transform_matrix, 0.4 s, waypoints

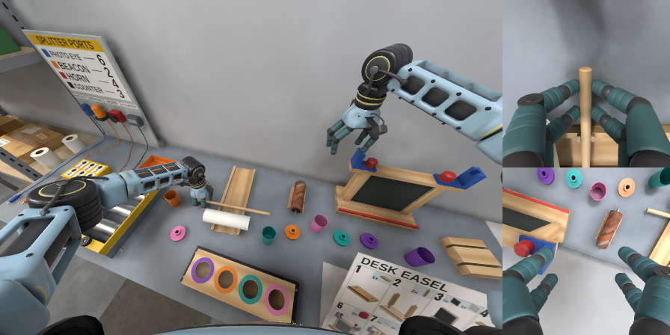R 525 -292 350, -1 -5 -100, -4 100 -5, 73, tips 18 -45 131, 19 45 131, -19 45 131, -19 -45 131. L 521 206 30, 0 0 -100, 98 -21 0, 8, tips 19 12 130, 19 -13 131, -19 -13 131, -19 12 131. Base. Head 0 48. Camera 134 0 689, 67 0 -74, 0 -100 0
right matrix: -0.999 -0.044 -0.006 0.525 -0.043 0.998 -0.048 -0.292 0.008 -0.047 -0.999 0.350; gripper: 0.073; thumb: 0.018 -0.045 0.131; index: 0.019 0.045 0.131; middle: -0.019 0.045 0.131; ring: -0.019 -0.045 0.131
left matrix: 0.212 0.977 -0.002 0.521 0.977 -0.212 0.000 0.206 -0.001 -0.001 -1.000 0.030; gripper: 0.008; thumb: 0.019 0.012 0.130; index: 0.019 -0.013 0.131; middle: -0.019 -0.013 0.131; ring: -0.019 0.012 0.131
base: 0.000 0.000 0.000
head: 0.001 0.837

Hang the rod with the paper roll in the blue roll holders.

right matrix: -0.963 -0.268 0.003 0.508 -0.268 0.963 -0.040 -0.228 0.008 -0.039 -0.999 0.308
left matrix: 0.211 0.977 -0.001 0.518 0.977 -0.211 0.000 0.208 0.000 -0.001 -1.000 0.076; gripper: 0.000; thumb: 0.019 0.000 0.125; index: 0.019 0.005 0.122; middle: -0.019 0.006 0.122; ring: -0.019 -0.006 0.122
head: 0.004 0.837
